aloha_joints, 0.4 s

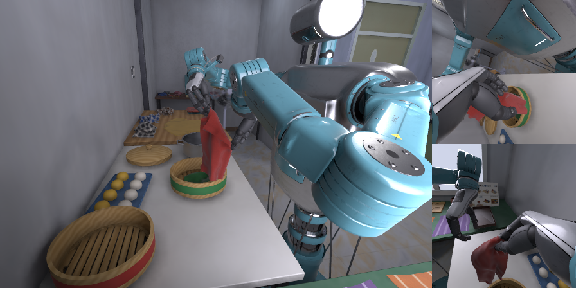R joints 96 47 -71 110 113 -63 23, 412 -61 1132, -41 34 -85, 64 77 0, 0, tips 15 39 125, 22 49 125, 7 48 125. L joints 82 43 -63 128 106 -70 -49, 339 53 1065, 25 -21 -94, 58 82 -3, 40, tips 15 -19 124, 21 -74 125, 4 -74 125. Torso joints 304. Base. Camera 510 601 1274, -18 -92 -36, -98 18 3
[1.437, 0.749, -1.091, 2.232, 1.846, -1.216, -0.851, 0.42, 0.015, -0.019, 0.124, 0.021, -0.074, 0.125, 0.004, -0.074, 0.125, 1.671, 0.814, -1.239, 1.924, 1.968, -1.099, 0.404, 0.00, 0.015, 0.039, 0.125, 0.022, 0.049, 0.125, 0.007, 0.048, 0.125, 0.304, 0.000, 0.000, 0.000]

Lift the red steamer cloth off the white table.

[1.436, 0.815, -1.106, 2.273, 1.775, -1.200, -0.702, 0.42, 0.015, -0.019, 0.124, 0.021, -0.074, 0.125, 0.004, -0.074, 0.125, 1.673, 0.832, -1.228, 1.926, 1.983, -1.113, 0.393, 0.00, 0.019, 0.069, 0.111, 0.018, 0.029, 0.116, 0.005, 0.039, 0.120, 0.304, 0.000, 0.000, 0.000]
